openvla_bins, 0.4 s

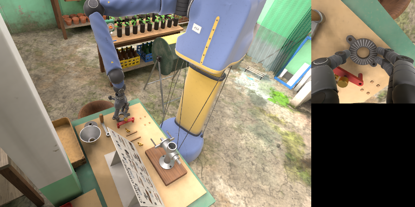R -245 78 1379, -9 67 74, 37 -66 65, 71, tips 0 -48 176, 15 46 178, -15 46 178. Base. Camera 1964, 9 -69 -72

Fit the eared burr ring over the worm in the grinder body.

128 127 127 128 128 128 99 128 130 128 128 126 128 128 126 128 128 128 128
